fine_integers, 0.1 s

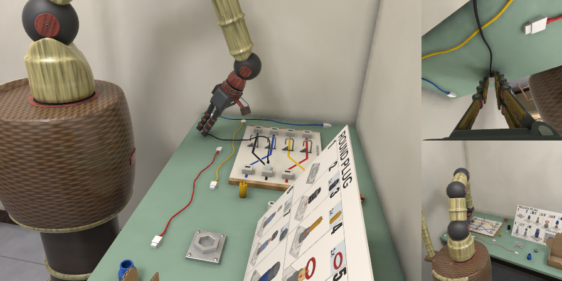R 402 219 28, -47 26 -85, -56 -83 6, 15. Camera 468 -887 531, -4 89 -45, 100 4 0
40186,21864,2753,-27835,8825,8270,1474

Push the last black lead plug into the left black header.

40142,21858,2786,-27828,8826,8287,0
